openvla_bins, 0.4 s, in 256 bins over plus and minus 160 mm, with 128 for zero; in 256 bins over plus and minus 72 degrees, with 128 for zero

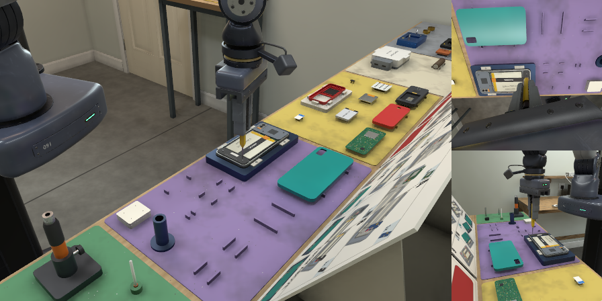R 30 -45 699, 1 83 55, -44 50 -75, 11. Base. Camera 449, -1 -83 -55

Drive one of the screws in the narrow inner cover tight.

128 129 129 128 128 128 0 128 128 128
